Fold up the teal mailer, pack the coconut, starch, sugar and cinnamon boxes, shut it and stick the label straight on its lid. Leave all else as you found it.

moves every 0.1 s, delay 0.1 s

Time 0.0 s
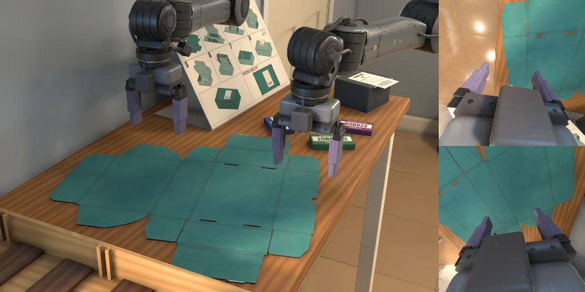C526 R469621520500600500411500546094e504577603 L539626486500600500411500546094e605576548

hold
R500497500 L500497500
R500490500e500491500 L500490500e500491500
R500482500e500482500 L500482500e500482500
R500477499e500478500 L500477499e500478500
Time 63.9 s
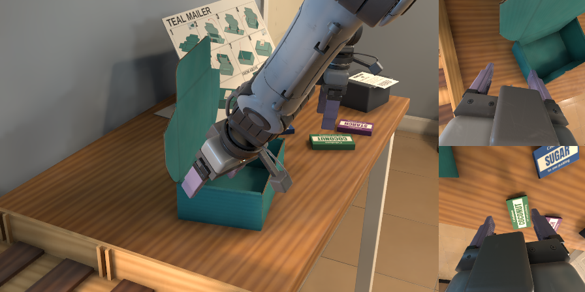C526 R565637564495600501501499600082e594524624 L495620464467577554580493560076e532514371

R513508505e501500500 L490493493504517502500
L490493495504517502500
L488492497504517502500
L488492499504517502500
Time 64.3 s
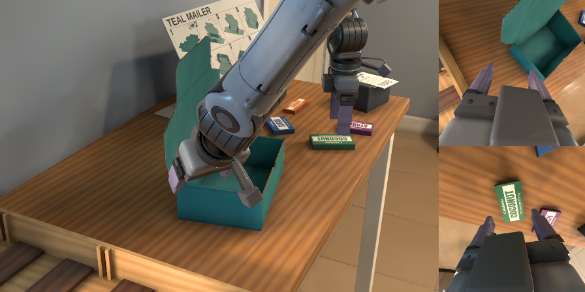C526 R570640567500600500499500600082e595524625 L490617461480573566593493537076e530510370

L487492501504517502500
L486492502504517502500
L485491503504517503500
L485490504504517503500
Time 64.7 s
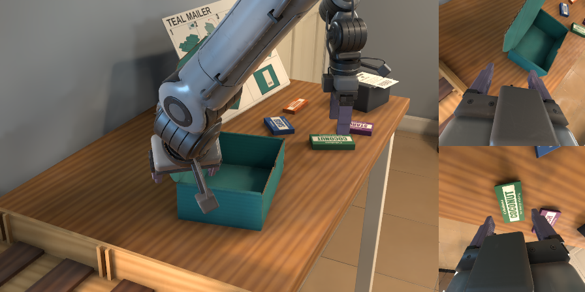C526 R570640567500600500499500600082e595524625 L485614461494568573599494514076e526509373

L484491504504517502500e479495520
L484491504504517502500e477495523
L485491504504517502500
L488492503503513502500
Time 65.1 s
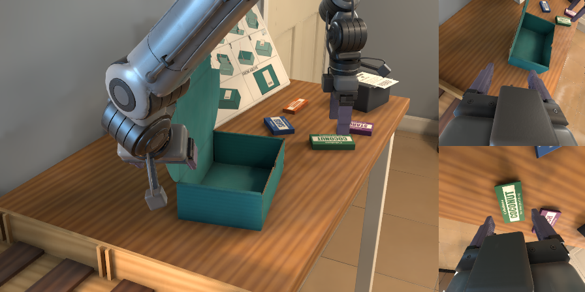C526 R570640566500600500499500600082e595524625 L477609463513563576599499484076e515507384

L493496502502507501500
L499500500
hold
hold
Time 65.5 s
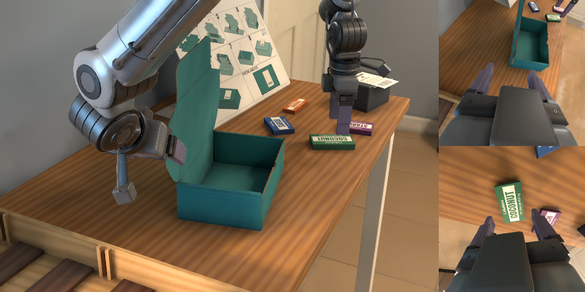C526 R570640567500600500499500600082e595524625 L475607463520561576597500475076e513506387

hold
hold
L499500501
hold
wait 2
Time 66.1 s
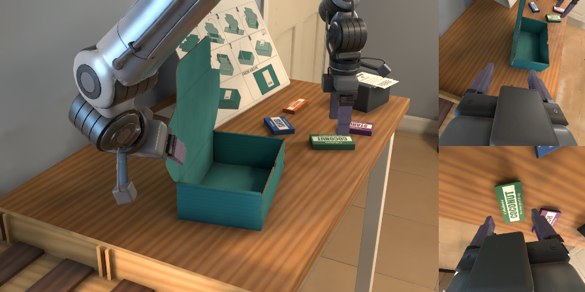C526 R570640567500600500499500600082e595524625 L475607464520561576597500475076e513506387

R500513500
R499525500
R500526499
R500520499
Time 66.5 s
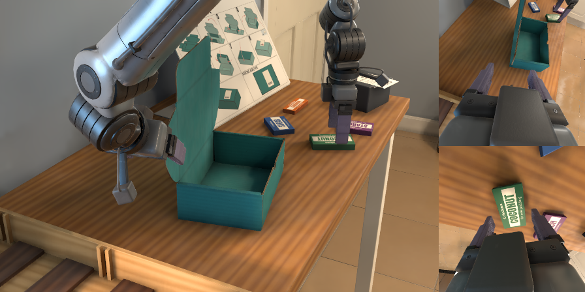C526 R570647566500600500499500600082e594527623 L475607463520561576597500475076e513506387

R500511500
hold
L499500500
hold
R500500500500500500474 L500500500
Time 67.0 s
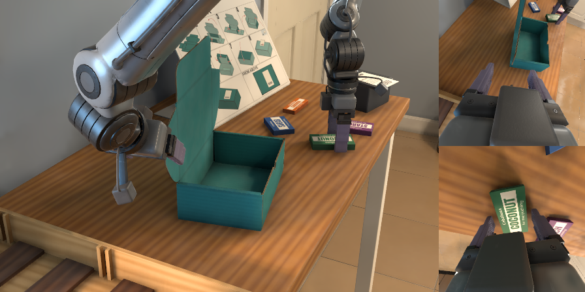C526 R570651566500600500499500600082e594530620 L475607463520561576597500475076e513506387

hold
hold
hold
hold
hold
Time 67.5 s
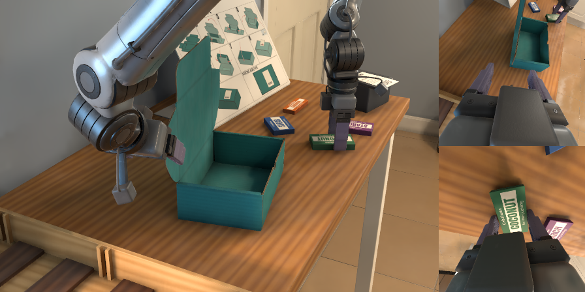C526 R570651566500600500499500600058e594530620 L475607463520561576597500475076e513506387

R500497500
R499483499
R497468497
R489461490500502500500
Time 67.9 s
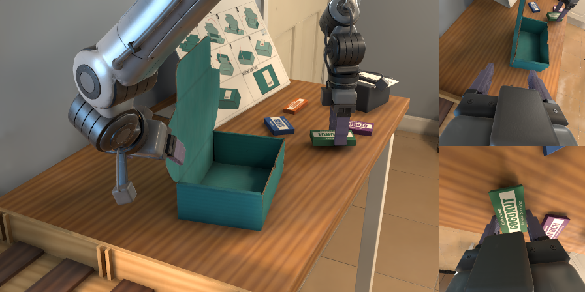C526 R569644566500600500499500600057e594527623 L475607463520561576597500475076e513506387

R481461480500503500500e485497500
R473466471500504500500
R469473467500504500500
R467482464500504499500
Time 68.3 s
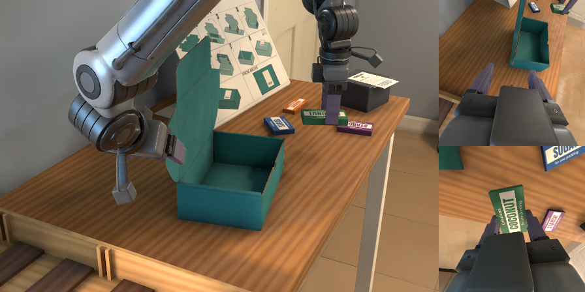C526 R560630556500600500504500600057e589527622 L475607464520561576597500475076e513507387

R465489462500504499500
R464495461501504500500
R464499461501504500500
R464500461500504500500e464513461
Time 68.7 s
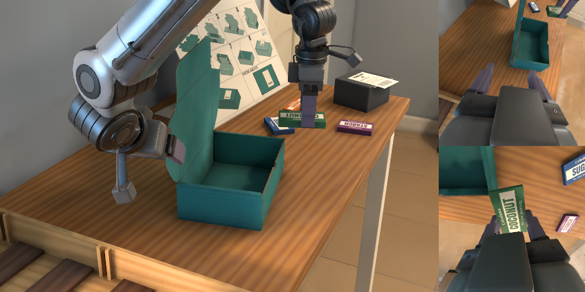C526 R545626539500600500510500600057e574537609 L475607463520561576597500475076e513506387

R464500461500504500500
R465500462500504500500
R465500461500504500500
R464500461500504500500
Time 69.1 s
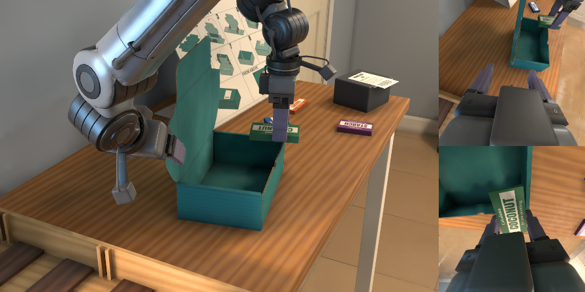C526 R528626520501600500517500599057e556543586 L475607463520561576597500475076e513506387

R463499461500504501500
R464500461500504501500
R466504463500504500500
R474519471500503500500
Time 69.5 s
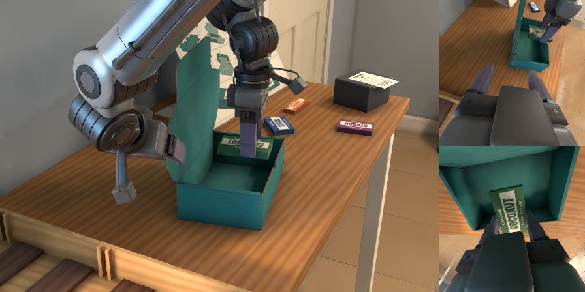C526 R512627503501600501523499597057e546542566 L475607463520561576597500475076e513506387

R482535481500502501500
R493545492e500503477
R498545498e503504482
R500535501
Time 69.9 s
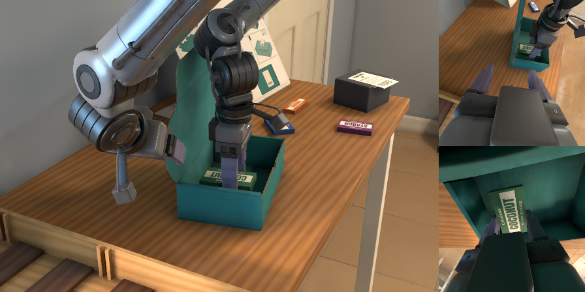C526 R507644498500600501525499597057e545542553 L475607463520561576597500475076e513506387

R501523501
R500511501
hold
hold
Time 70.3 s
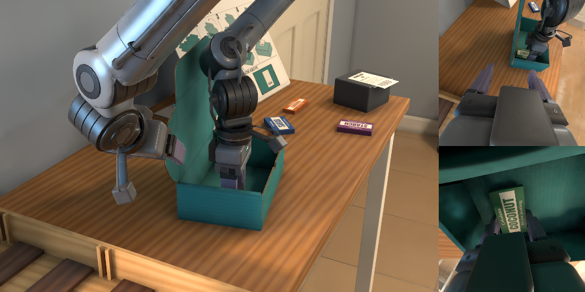C526 R507650498500600501525499597057e546543550 L475607463520561576597500475076e513506387

hold
R500500500500500500522
hold
R500500500
hold
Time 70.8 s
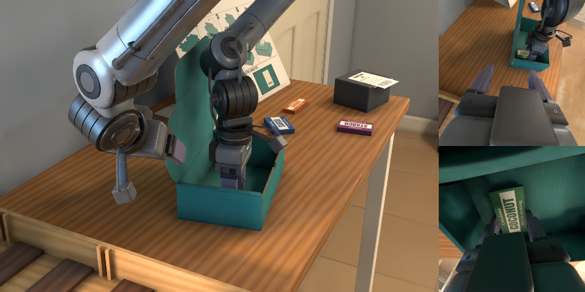C526 R507650498500600501525500597060e546543550 L475607463520561576597500475076e513506387

hold
hold
R500497500
R500483500
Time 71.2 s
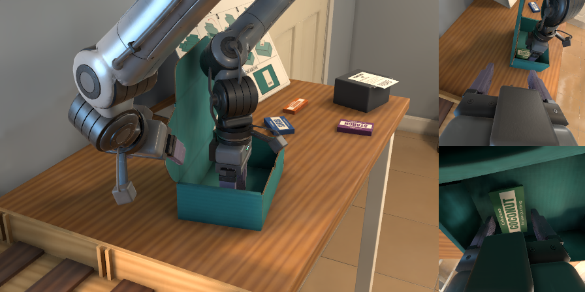C526 R507650498500600501525500597079e546543550 L475607463520561576597500475076e513506387

R500468501
R501456502
R504452504e494493521
R513462516500501499500
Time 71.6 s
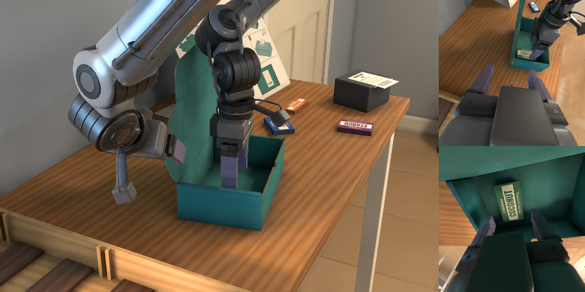C526 R508632498499600500525500597079e544541560 L475607463520561576597500475076e513506387

R524476529500501499500
R533490538
R536498540
R536502540500501499500
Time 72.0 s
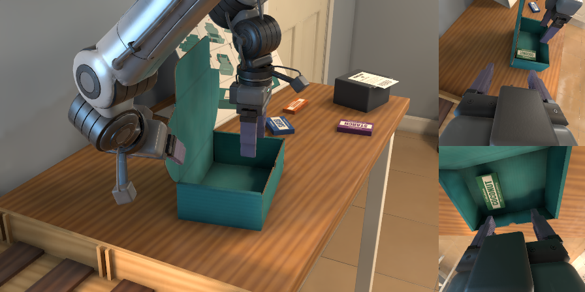C526 R518626511500600500525500597079e549543573 L475607463520561576597500475076e513506387

R536502540
R536502540
R535503540500501500500e530491542
R535503540
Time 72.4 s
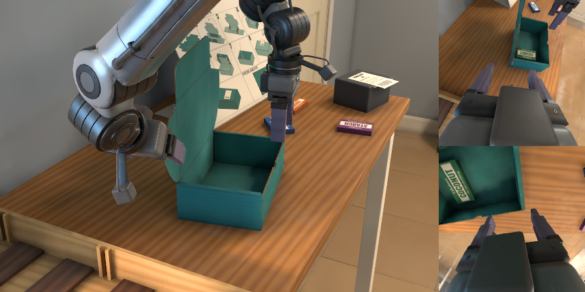C526 R536627531500600500527500596079e566542597 L475607463520561576597500475076e513506387

R535502540
R536502540
R535502540500501500500
R534502540
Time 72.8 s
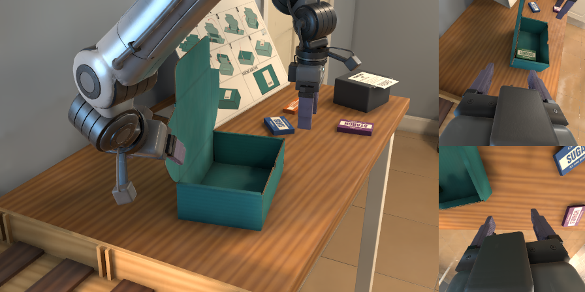C526 R552627549500600500528500596079e582534614 L475607463520561576597500475076e513506387

R535502540
R535502540
R535503539500501500500
R535507538
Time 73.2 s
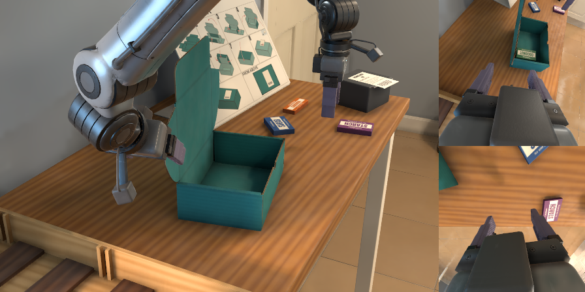C526 R565628565500600500528500596079e594524624 L475607463520561576597500475076e513506387

R535512537
R535517535
R534521532500501500500
R529521527e509491503
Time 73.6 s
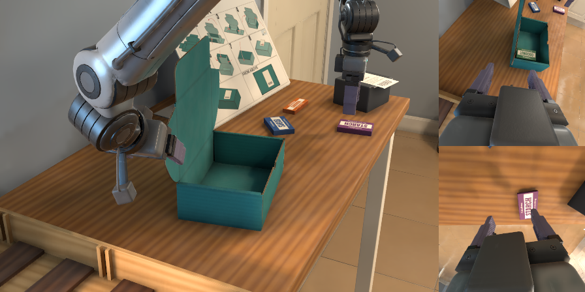C526 R583636582500600500529499596079e608511631 L475607463520561576597500475076e513506387

R523518520
R512511511
hold
hold
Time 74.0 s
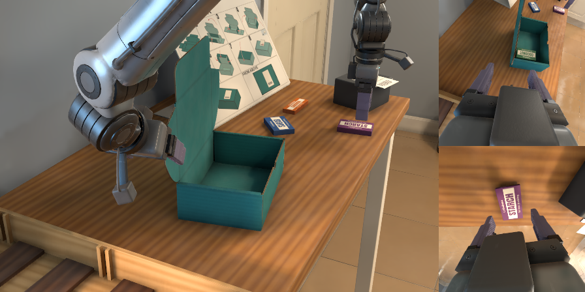C526 R589641588500600500529500596079e609510632 L475607463520561576597500475076e513506387

hold
hold
hold
R500512499500502500500
R500523498500503500500
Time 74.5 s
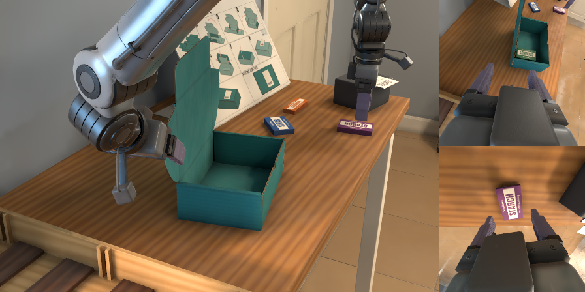C526 R589641588500600500530500595079e609510632 L475607464520561576597500475076e513506387

R500525497
R500520499
R500511500
hold
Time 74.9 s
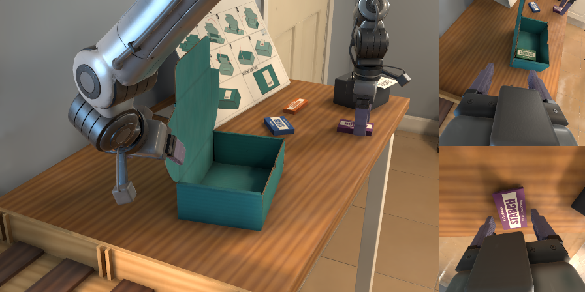C526 R589651587500600500532500595079e608518628 L475607463520561576597500475076e513506387

hold
R500499501500500500470
hold
R500500500
hold
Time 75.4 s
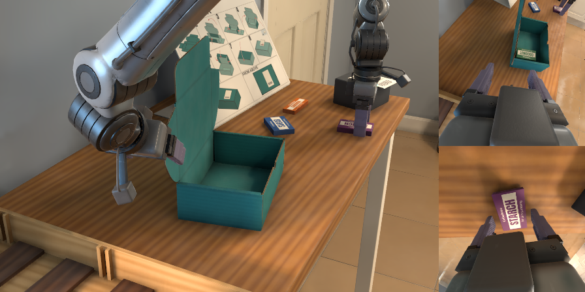C526 R589651587500600500532500595079e608518628 L475607463520561576597500475076e513506387

hold
hold
hold
hold
R500497500500500500495
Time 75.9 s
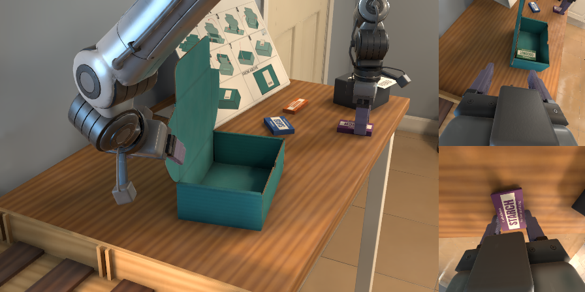C526 R589651587500600500532500595053e608518628 L475607463520561576597500475076e513506387

R499483500
R497469498
R489462491
R479462482
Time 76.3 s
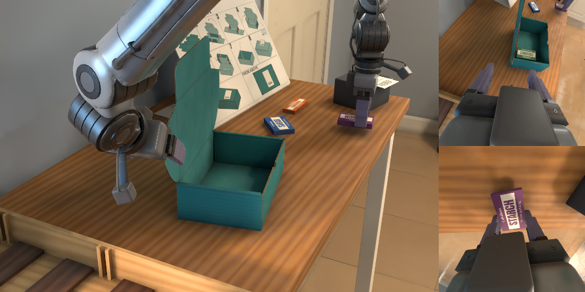C526 R588642586500600501532499595053e609511631 L475607464520561576597500475076e513506387

R472466475500499500500
R468473472
R465481469500499500500e476519493
R462489467500498500500
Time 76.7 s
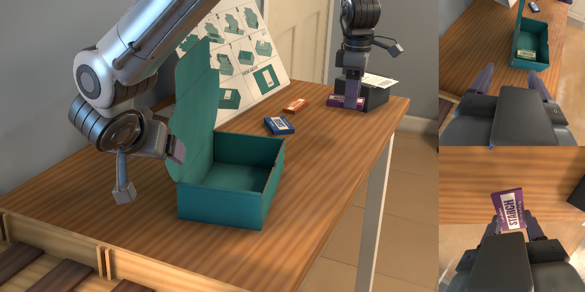C526 R575628575500600500531500595053e603514630 L475607464520561576597500475076e513507387

R461495467
R462499466500499499500
R461500466
R461500466500499500500
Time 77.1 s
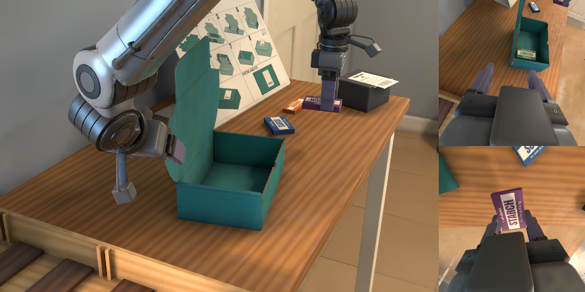C526 R558626560500600500529500596053e588528621 L475607464520561576597500475076e513507387

R462500466e461523470
R462500466500499500500
R461500466
R462500466500499500500
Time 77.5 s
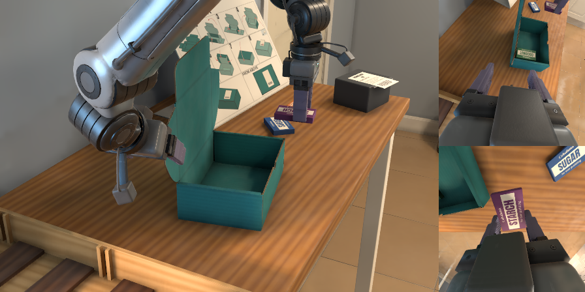C526 R541626545500600500528500596053e571537607 L475607463520561576597500475076e513506387

R461500465500498500500
R461500466
R461501466
R464505468500499500500
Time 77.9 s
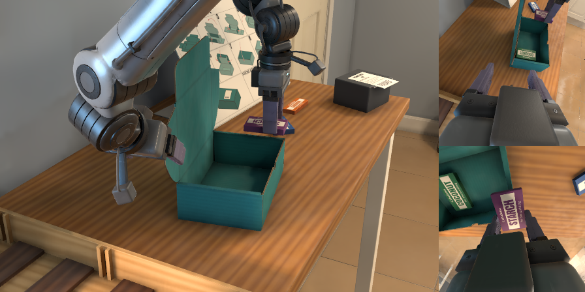C526 R526626532500600500526500597053e560541594 L475607463520561576597500475076e513507387

R472520475
R482536484e491504475
R493544493e498506482
R498543499e503507486
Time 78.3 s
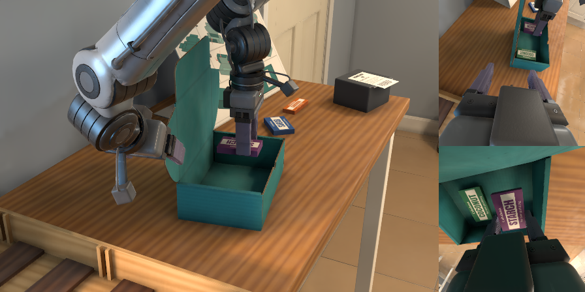C526 R513637520501600500525499597053e551543577 L475607463520561576597500475076e513506387

R501534501
R501522501500500501500
R501511501
hold
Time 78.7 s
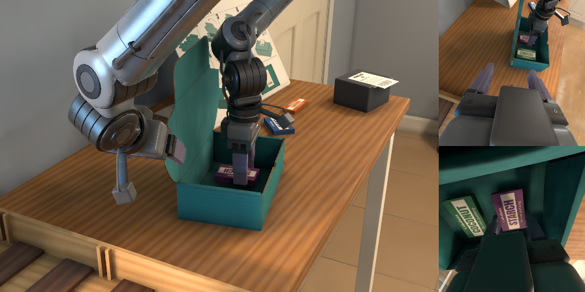C526 R513650520500600500525500597053e553545573 L475607463520561576597500475076e513506387

hold
hold
R500500500500500500526
hold
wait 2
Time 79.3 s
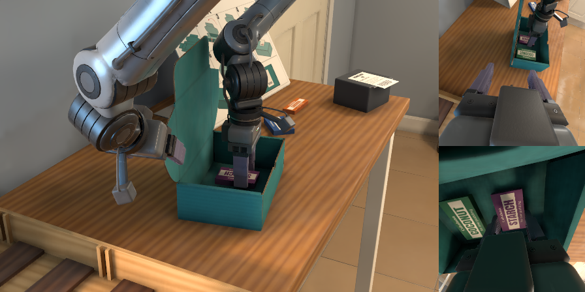C526 R513650520500600500525500597053e553545574 L475607463520561576597500475076e513506387

hold
hold
hold
hold
R500498501
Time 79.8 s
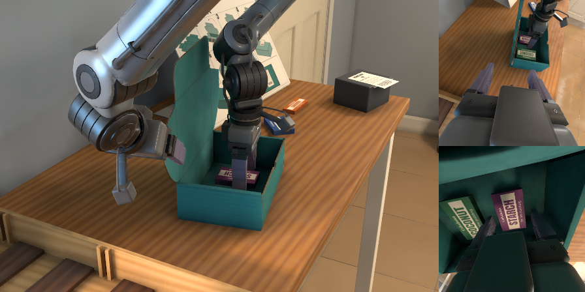C526 R513650520500600500525500597079e553545574 L475607463520561576597500475076e513506387

R500484501
R500467500
R500456501
R501453504500499500500e495490516
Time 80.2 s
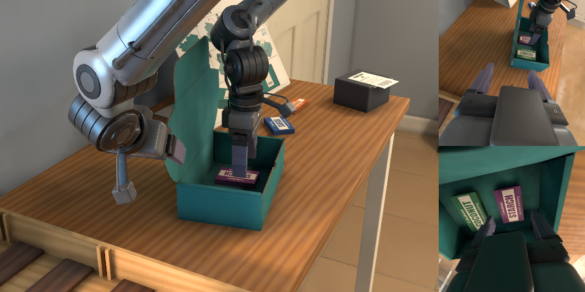C526 R513638520500600500525500597079e553543579 L475607463520561576597500475076e513506387

R503463510500494500500
R505476515500488499500
R508488519501485499500
R507495520500483500500
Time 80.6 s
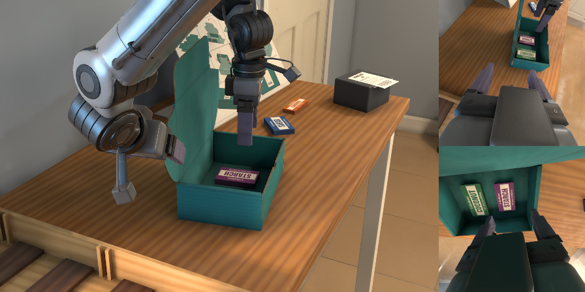C526 R515626526500600500510500599079e552539587 L475607463520561576597500475076e513506387

R508500521500482499500
R508502523500482499500
R508502523500481500500
R509501524500482500500
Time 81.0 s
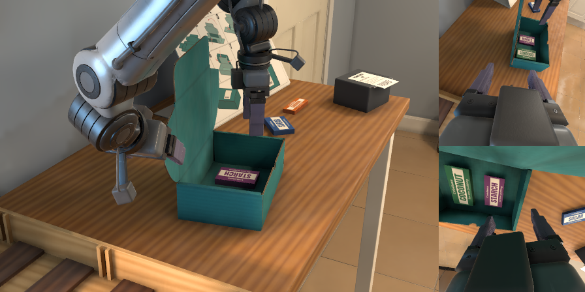C526 R518626536500600500482500598079e556536596 L475607463520561576597500475076e513506387

R509501523500482500500
R508501524500482500500
R508502524500482500500
R508502523500482500500
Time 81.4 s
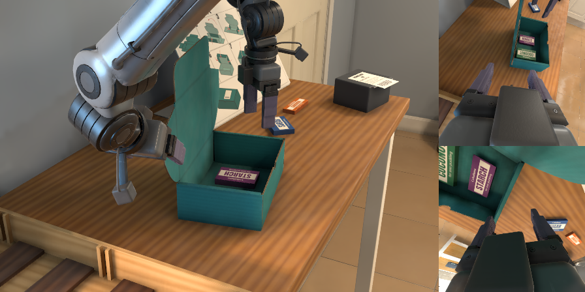C526 R522627547500600500456500590079e560532605 L475607463520561576597500475076e513506387

R508501523500482500500e508487518
R508501523500482500500
R508502524500482500500
R509502523500482500500
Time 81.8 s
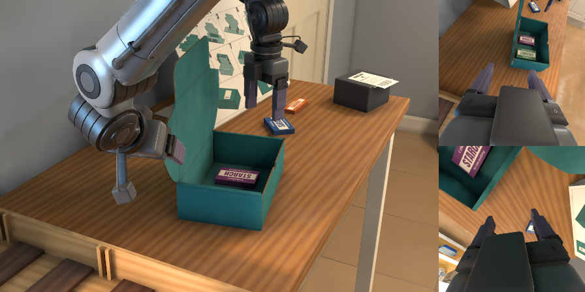C526 R525627556500600500435500576079e563528611 L475607464520561576597500475076e513506387

R508501524500482500500
R508502524500482500500
R508504523500482500500
R507505522500482500500
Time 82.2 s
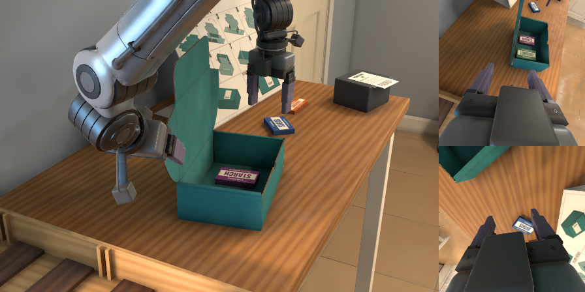C526 R529628566500600500417500555079e568523617 L475607463520561576597500475076e513506387

R507505522500482500500
R507506522500482500500
R507508522500482500500
R507509522500482500500
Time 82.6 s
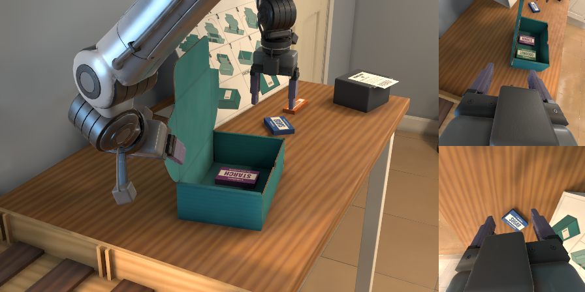C526 R532631576500600500405500530079e573519622 L475607463520561576597500475076e513506387

R506510522500482500500
R506511521500482500500
R505512521500482500500
R506512520500482500500e502496503
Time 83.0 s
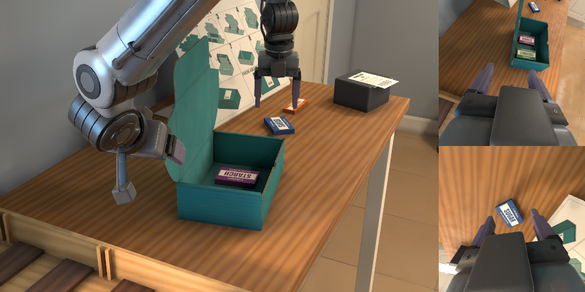C526 R535636587500600500400500499079e577517625 L475607463520561576597500475076e513506387

R505512520500482500500e501495503
R504511518500484500500
R503507511500491500500
hold
